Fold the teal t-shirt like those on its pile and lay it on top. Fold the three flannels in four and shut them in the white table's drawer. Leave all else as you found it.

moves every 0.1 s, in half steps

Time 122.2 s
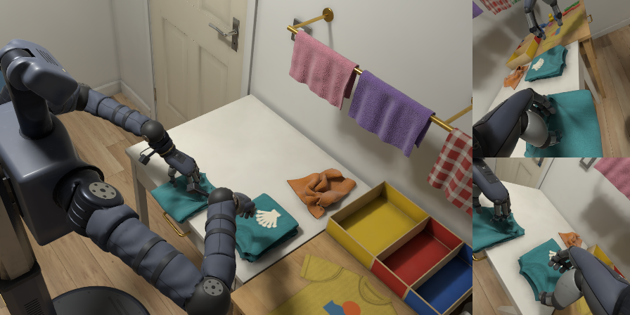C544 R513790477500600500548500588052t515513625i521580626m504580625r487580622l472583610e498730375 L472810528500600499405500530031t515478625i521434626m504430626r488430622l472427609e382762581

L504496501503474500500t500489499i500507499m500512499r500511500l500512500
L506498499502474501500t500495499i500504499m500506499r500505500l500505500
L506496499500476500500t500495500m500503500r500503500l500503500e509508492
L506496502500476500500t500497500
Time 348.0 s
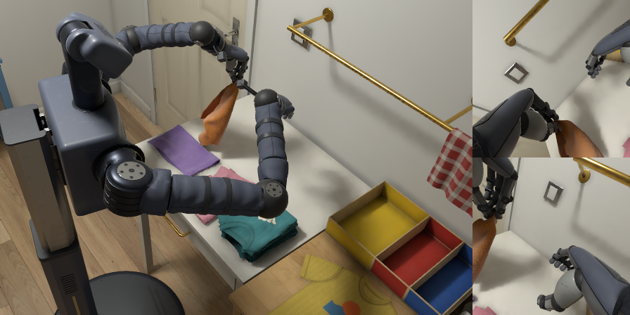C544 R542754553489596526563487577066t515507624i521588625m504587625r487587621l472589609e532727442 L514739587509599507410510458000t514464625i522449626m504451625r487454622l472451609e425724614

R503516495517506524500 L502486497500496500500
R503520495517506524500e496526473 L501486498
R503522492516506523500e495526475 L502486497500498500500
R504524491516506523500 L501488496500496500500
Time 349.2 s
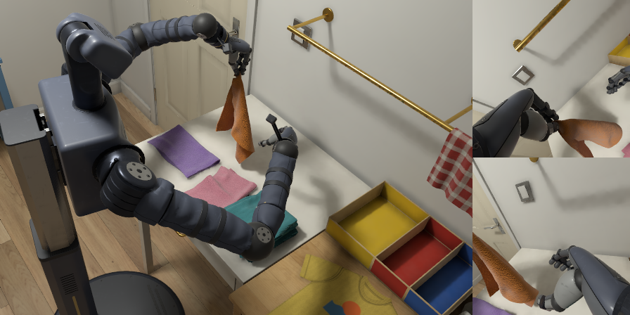C544 R543771548452565559576497565065t515507624i521586626m504586625r487587621l472589609e524750427 L515731585508599507413510452000t514464625i522449626m504451625r487454622l472451609e431721612

R505524489510504514500 L501494498
R502508497
hold
hold
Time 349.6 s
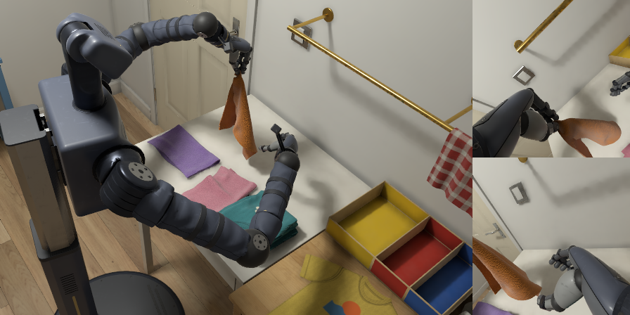C544 R544775547448557564578500563065t515507624i521586626m504586625r487587621l472589609e523753425 L516730584508599507413510451000t514464625i522449626m504451625r487454622l472451609e432720612

hold
hold
hold
hold
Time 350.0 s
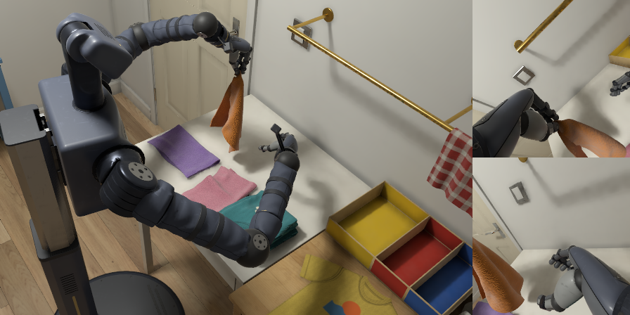C544 R544775547448557564578500563065t515507624i521586626m504586625r487587621l472589609e523753425 L516730584508599507413510451000t514464625i522449626m504451625r487454622l472451609e432720612

hold
hold
L500498500
hold
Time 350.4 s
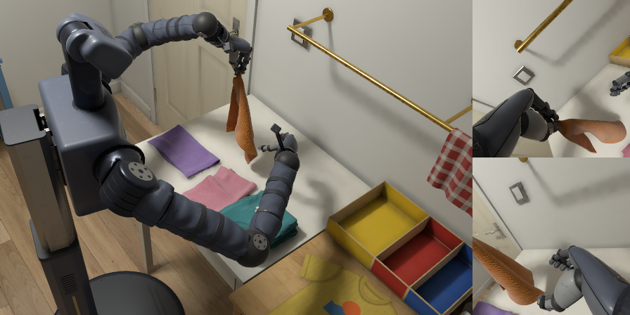C544 R544775547448557564578500563065t515507624i521586626m504586625r487587621l472589609e523753425 L516730585508599507413510451000t514464625i522449626m504451625r487454622l472451609e432720612

hold
hold
hold
hold
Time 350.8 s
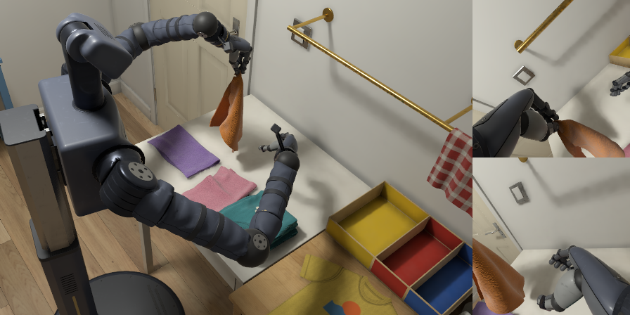C544 R544775547448557564578500563065t515507624i521586626m504586625r487587621l472589609e523753425 L516730585508599507413510451000t514464625i522449626m504451625r487454622l472451609e432720612

hold
hold
hold
hold
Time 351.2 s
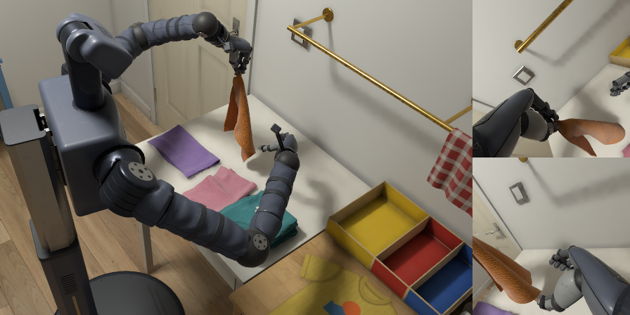C544 R544775547448557564578500563065t515507624i521586626m504586625r487587621l472589609e523753425 L516730585508599507413510451000t514464625i522449626m504451625r487454622l472451609e432720612

hold
hold
hold
hold
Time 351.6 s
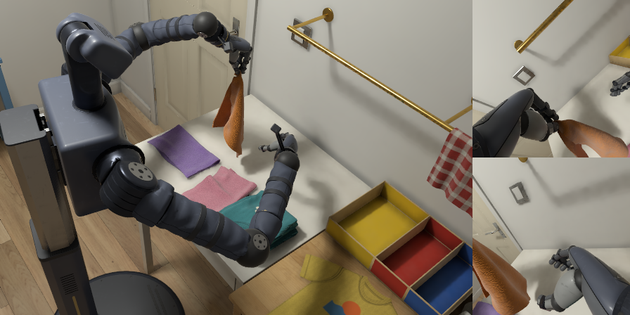C544 R544775547448557564578500563065t515507624i521586626m504586625r487587621l472589609e523753425 L516730585508599507413510451000t514464625i522449626m504451625r487454622l472451609e432720612

hold
hold
hold
hold
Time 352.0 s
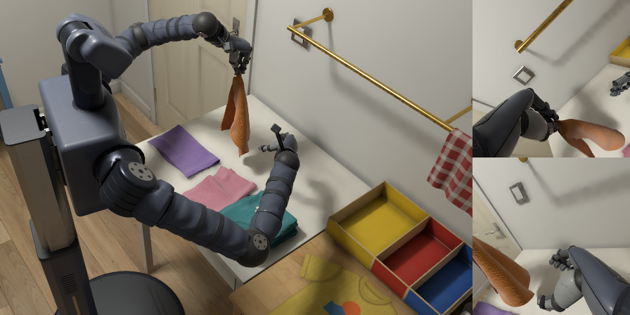C544 R544775547448557564578500563065t515507624i521586626m504586625r487587621l472589609e523753425 L516730585508599507413510451000t514464625i522449626m504451625r487454622l472451609e432720612

hold
hold
hold
hold
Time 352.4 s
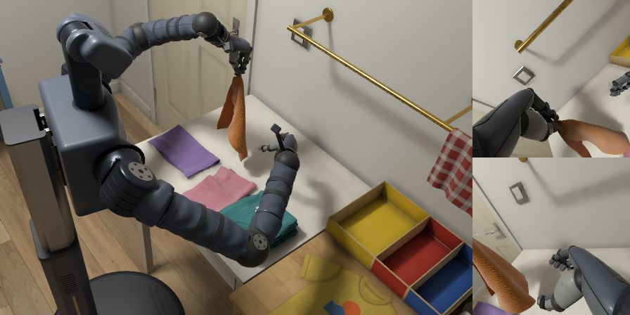C544 R544775547448557564578500563065t515507624i521586626m504586625r487587621l472589609e523753425 L516730585508599507413510451000t514464625i522449626m504451625r487454622l472451609e432720612

hold
hold
hold
hold
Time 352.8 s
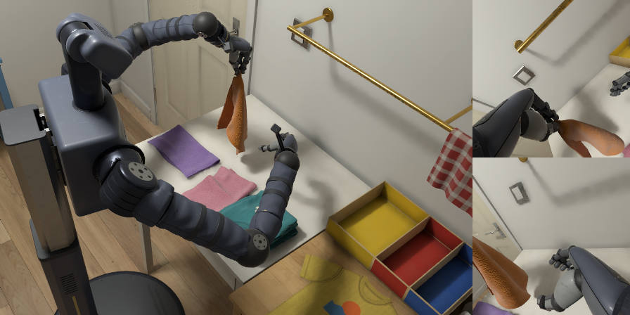C544 R544775547448557564578500563065t515507624i521586626m504586625r487587621l472589609e523753425 L516730585508599507413510451000t514464625i522449626m504451625r487454622l472451609e432720612

hold
hold
hold
hold
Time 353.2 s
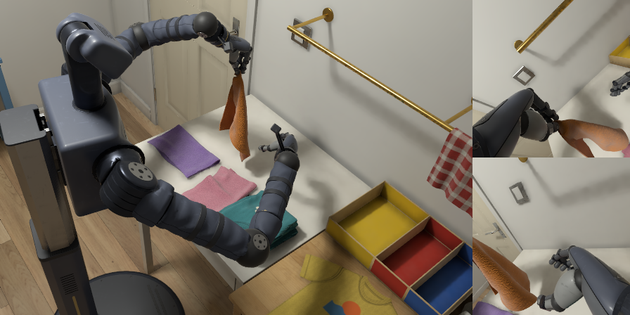C544 R544775547448557564578500563065t515507624i521586626m504586625r487587621l472589609e523753425 L516730585508599507413510451000t514464625i522449626m504451625r487454622l472451609e432720612

hold
hold
hold
hold
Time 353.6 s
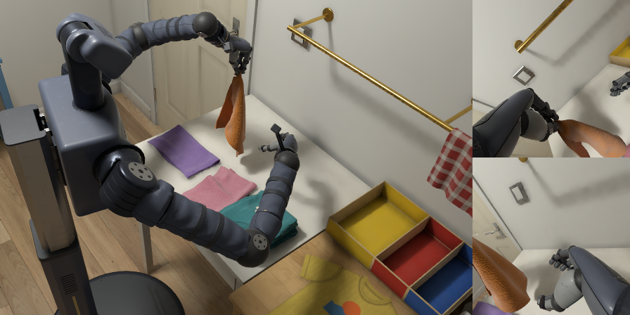C544 R544775547448557564578500563065t515507624i521586626m504586625r487587621l472589609e523753425 L516730585508599507413510451000t514464625i522449626m504451625r487454622l472451609e432720612

hold
hold
hold
hold
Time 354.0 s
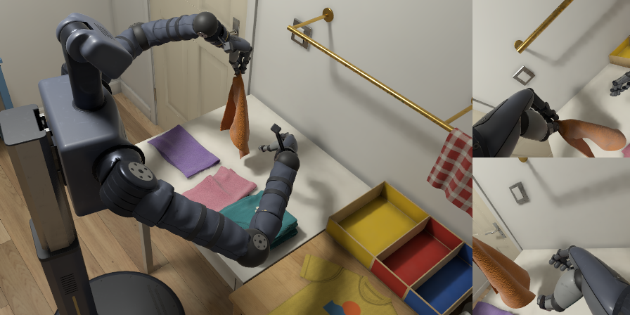C544 R544775547448557564578500563065t515507624i521586626m504586625r487587621l472589609e523753425 L516730585508599507413510451000t514464625i522449626m504451625r487454622l472451609e432720612

hold
hold
hold
hold
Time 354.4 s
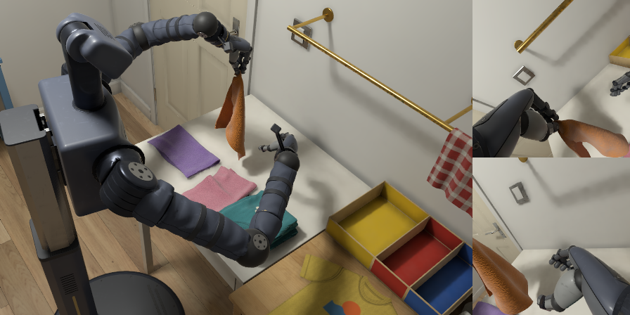C544 R544775547448557564578500563065t515507624i521586626m504586625r487587621l472589609e523753425 L516730585508599507413510451000t514464625i522449626m504451625r487454622l472451609e432720612

hold
hold
hold
hold
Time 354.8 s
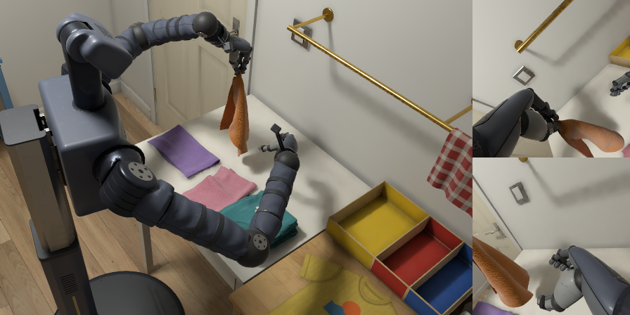C544 R544775547448557564578500563065t515507624i521586626m504586625r487587621l472589609e523753425 L516730585508599507413510451000t514464625i522449626m504451625r487454622l472451609e432720612

hold
hold
hold
hold
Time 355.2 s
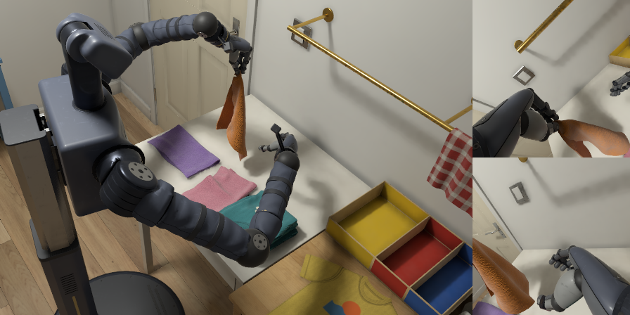C544 R544775547448557564578500563065t515507624i521586626m504586625r487587621l472589609e523753425 L516730585508599507413510451000t514464625i522449626m504451625r487454622l472451609e432720612

hold
hold
hold
hold
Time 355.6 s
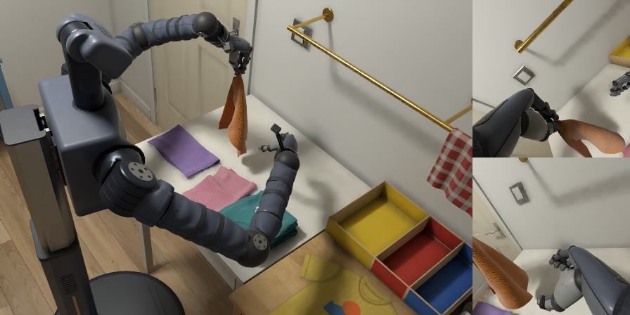C544 R544775547448557564578500563065t515507624i521586626m504586625r487587621l472589609e523753425 L516730585508599507413510451000t514464625i522449626m504451625r487454622l472451609e432720612

hold
hold
hold
hold
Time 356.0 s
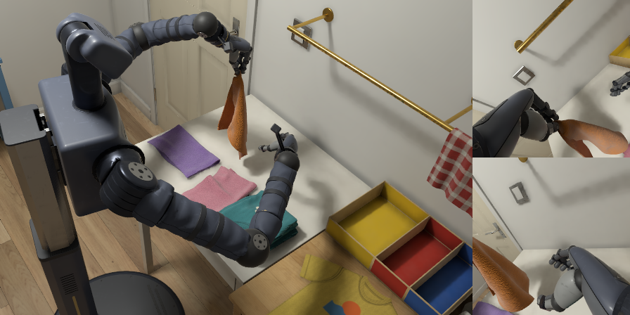C544 R544775547448557564578500563065t515507624i521586626m504586625r487587621l472589609e523753425 L516730585508599507413510451000t514464625i522449626m504451625r487454622l472451609e432720612

hold
hold
hold
hold
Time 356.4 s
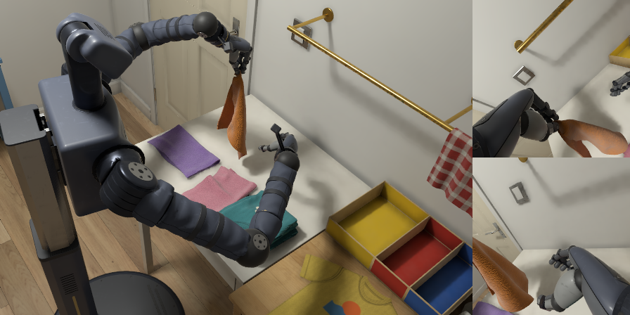C544 R544775547448557564578500563065t515507624i521586626m504586625r487587621l472589609e523753425 L516730585508599507413510451000t514464625i522449626m504451625r487454622l472451609e432720612

hold
hold
hold
hold
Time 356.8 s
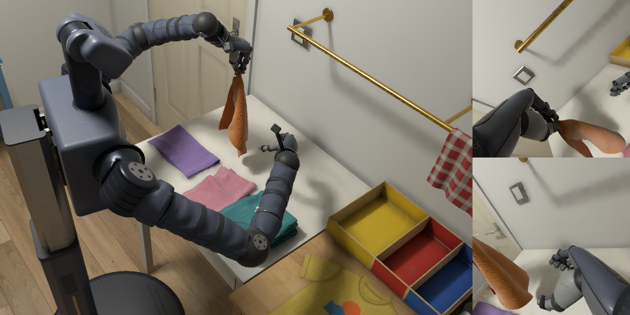C544 R544775547448557564578500563065t515507624i521586626m504586625r487587621l472589609e523753425 L516730585508599507413510451000t514464625i522449626m504451625r487454622l472451609e432720612

hold
hold
hold
hold
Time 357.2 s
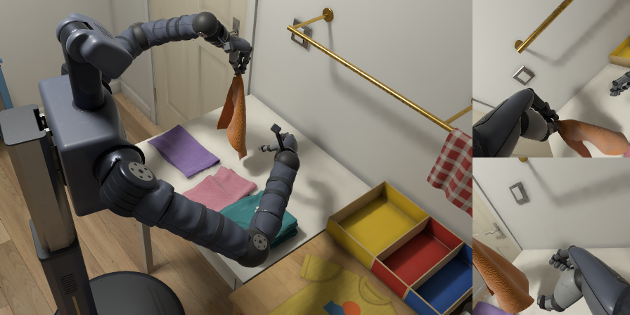C544 R544775547448557564578500563065t515507624i521586626m504586625r487587621l472589609e523753425 L516730585508599507413510451000t514464625i522449626m504451625r487454622l472451609e432720612

hold
hold
hold
hold
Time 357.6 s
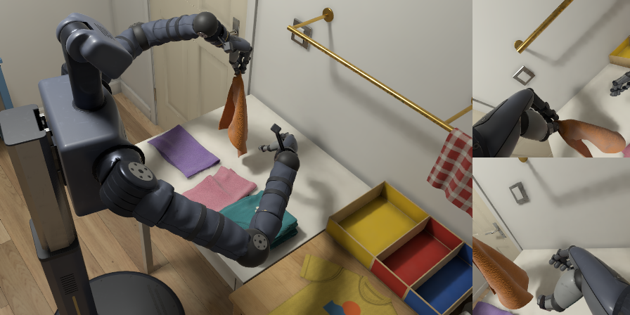C544 R544775547448557564578500563065t515507624i521586626m504586625r487587621l472589609e523753425 L516730585508599507413510451000t514464625i522449626m504451625r487454622l472451609e432720612

hold
hold
hold
hold
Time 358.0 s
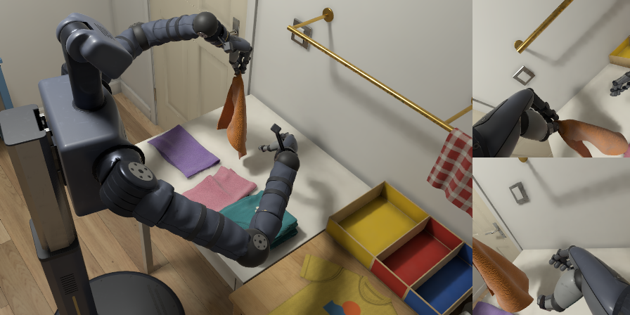C544 R544775547448557564578500563065t515507624i521586626m504586625r487587621l472589609e523753425 L516730585508599507413510451000t514464625i522449626m504451625r487454622l472451609e432720612

hold
hold
hold
hold
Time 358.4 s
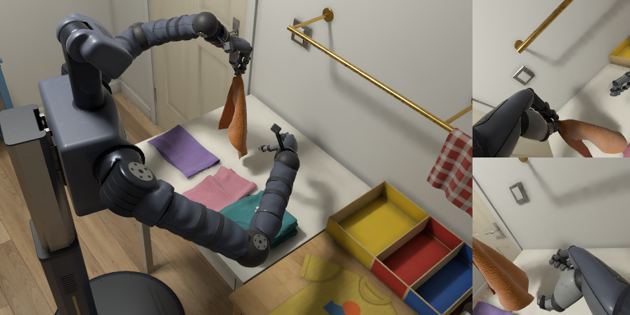C544 R544775547448557564578500563065t515507624i521586626m504586625r487587621l472589609e523753425 L516730585508599507413510451000t514464625i522449626m504451625r487454622l472451609e432720612

hold
hold
hold
hold
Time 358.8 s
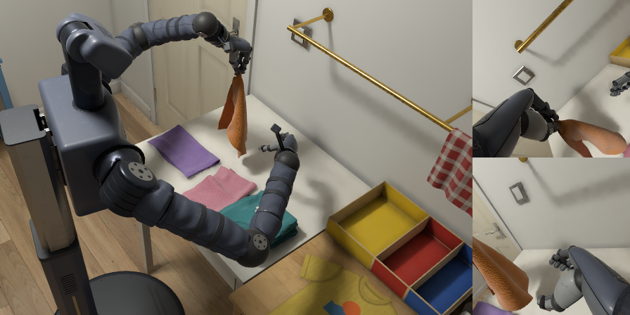C544 R544775547448557564578500563065t515507624i521586626m504586625r487587621l472589609e523753425 L516730585508599507413510451000t514464625i522449626m504451625r487454622l472451609e432720612

hold
hold
hold
hold
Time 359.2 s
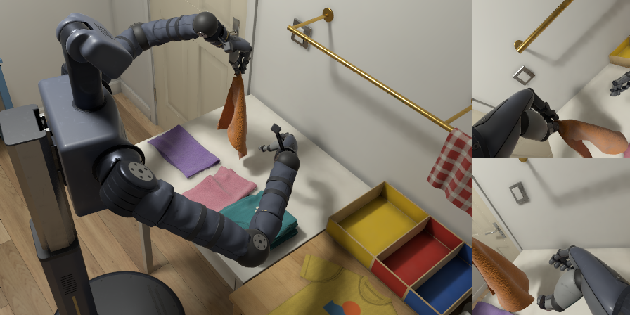C544 R544775547448557564578500563065t515507624i521586626m504586625r487587621l472589609e523753425 L516730585508599507413510451000t514464625i522449626m504451625r487454622l472451609e432720612

hold
hold
hold
hold
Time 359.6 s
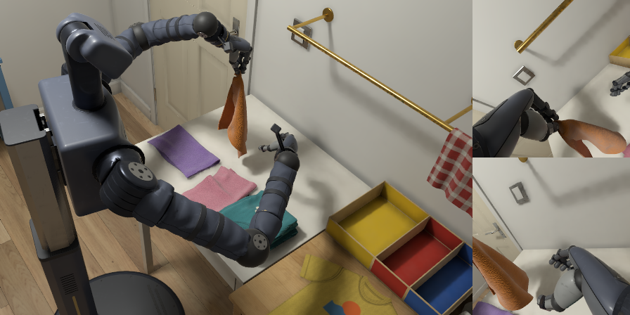C544 R544775547448557564578500563065t515507624i521586626m504586625r487587621l472589609e523753425 L516730585508599507413510451000t514464625i522449626m504451625r487454622l472451609e432720612

hold
hold
hold
hold
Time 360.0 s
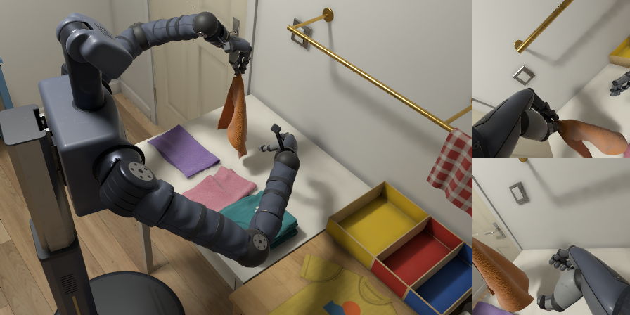C544 R544775547448557564578500563065t515507624i521586626m504586625r487587621l472589609e523753425 L516730585508599507413510451000t514464625i522449626m504451625r487454622l472451609e432720612

hold
hold
L497500501493486500500
L494500501490474500500
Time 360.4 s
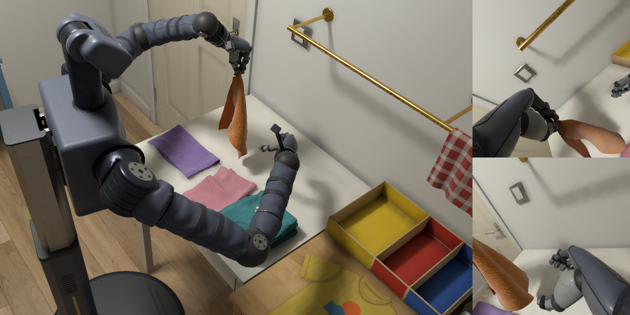C544 R544775547448557564578500563065t515507624i521586626m504586625r487587621l472589609e523753425 L515730585508600504417509445000t514464625i522449626m504451625r487454622l472451609e432720611

L493498503489470502500
L493498503487470501500e509488497
L493498503487470501500e506478499
L493498503488470504500e504476501
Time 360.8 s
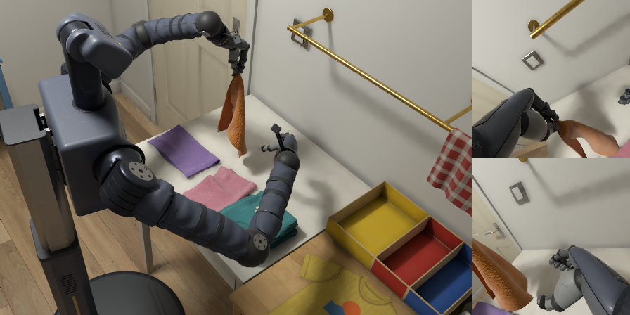C544 R544775547448557564578500563065t515507624i521586626m504586625r487587621l472589609e522752425 L514729585506600497432502427000t514464625i522450626m504451626r487454622l472451609e434718611

L492498502488472504500e506472499
L493498503489472502500e502472501
L493498503487470501500e502476501
Re500498500 L492498502486470503500e500474500
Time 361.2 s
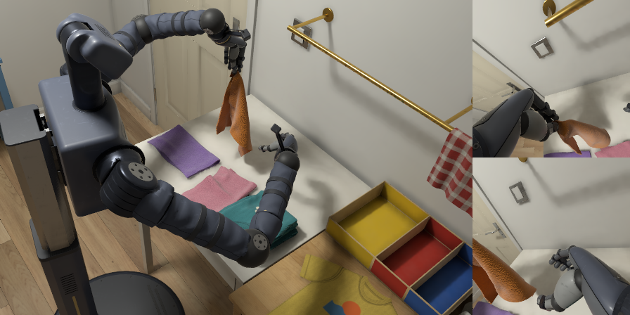C544 R544775547448557564578500563065t515507624i521586626m504586625r487587621l472589609e523753425 L512729585507599489449494414000t513464625i522450626m504451626r487454622l472451609e435713611

L492498502488470504500e500474500
L492500504489470502500e497474501
L493500503487470501500e498472499
L493498503487470501500e498476499
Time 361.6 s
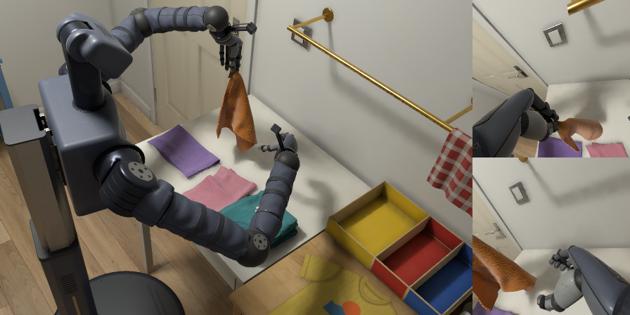C544 R544775547448557564578500563065t515507624i521586626m504586625r487587621l472589609e523752425 L511729586509598481470485406000t513464625i522450626m504450626r487454622l472451609e434707611

L492498502488472504500e498478499
L492498502488472504500e499474497
L492498502487470501500e497474498
L492498502487470501500e494472498
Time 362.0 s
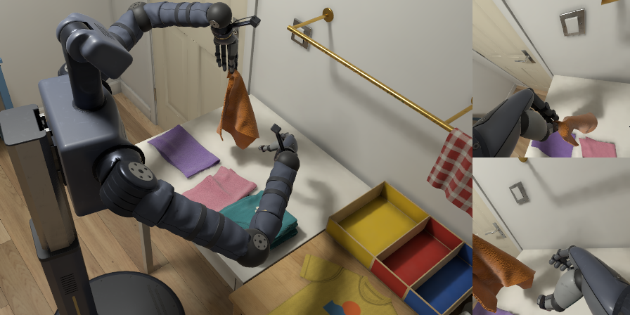C544 R544775547448557564578500563065t515507624i521586626m504586625r487587621l472589609e523752425 L509729586512596474492475403000t513464625i522450626m504450626r487454622l472451609e434701610

L492500504488470504500e494474498
L492500504488470504500e494476498
L492500502487470501500e494480498
L492498502487472501500e490482500
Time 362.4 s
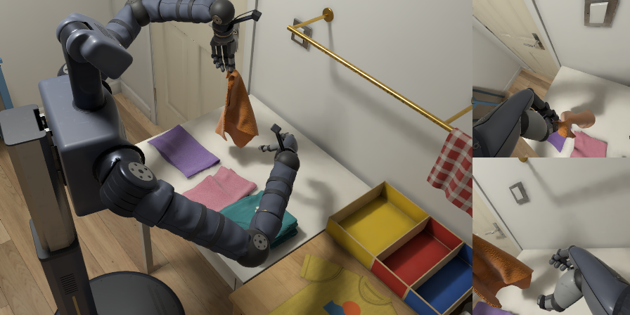C544 R544775547448557564578500563065t515507624i521586626m504586625r487587621l472589609e523753425 L508729586517593469514466407000t512464625i521450625m504450626r487454622l472451609e432696610

L492498502489472502500e491478499
L492498502488470504500e492476497
L492500502486470503500e489476498
L492500502487470501500e488480499
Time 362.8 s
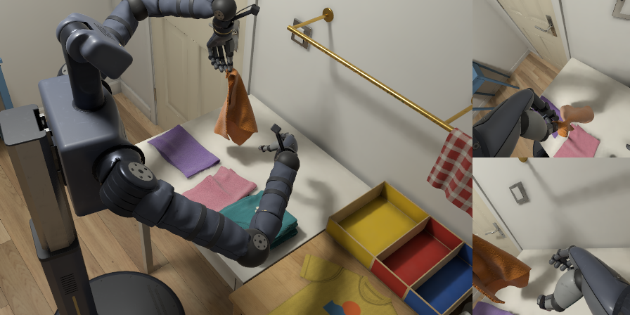C544 R544775547448557564578500563065t515507624i521586626m504586625r487587621l472589609e523753425 L506729586522591465532459414000t512464625i521450625m504450626r487454622l472451609e431691609

L491498503487470501500e488480499
L491498503488470504500e489480498
L492498502489470502500e489482498
L493500500489474502500e487482498
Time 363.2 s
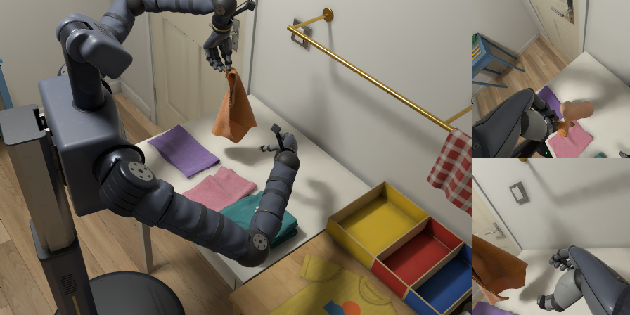C544 R544775547448557564578500563065t515507624i521586626m504586625r487587621l472589609e523752425 L505729587531588463552452430000t511464625i521451625m504450626r487454622l472451609e428687609

L494500501492484502500
hold
hold
hold
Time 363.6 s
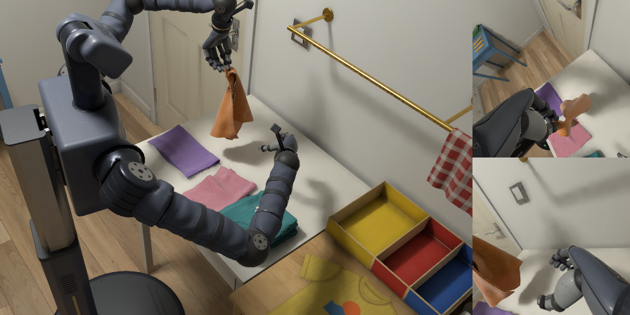C544 R544775547448557564578500563065t515507624i521586626m504586625r487587621l472589609e523752425 L504729587532587462556450433000t511464625i521451625m504450626r487454622l472451609e427686609

hold
hold
L501500498
hold
